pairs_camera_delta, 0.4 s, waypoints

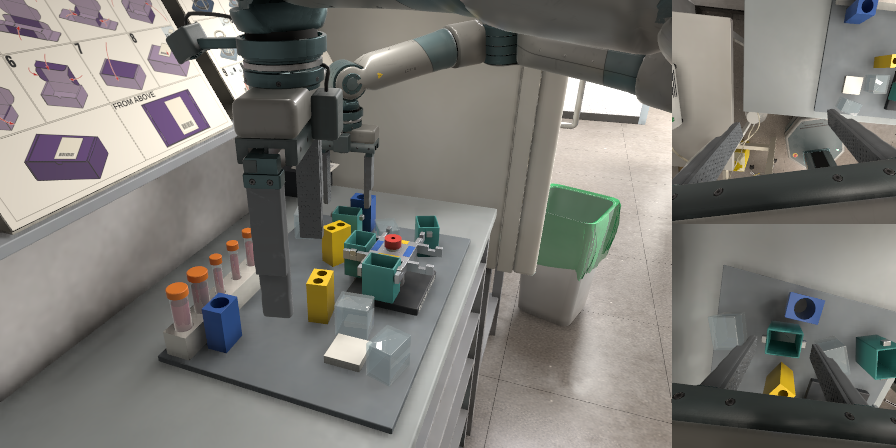R 25 -54 1161, 2 89 45, 96 12 -27, 80. L -37 34 498, 3 89 45, 16 -45 88, 128. Base. Camera 1484, -2 -89 -45

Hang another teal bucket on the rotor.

R: position x=+1 y=+20 z=+10 rotation rx=-0.5 ry=+0.1 rz=-0.2 | L: position x=+0 y=+0 z=+0 rotation rx=+0.0 ry=+0.0 rz=+0.0 | base forward=+0 left=+0 turn_left=+0.0
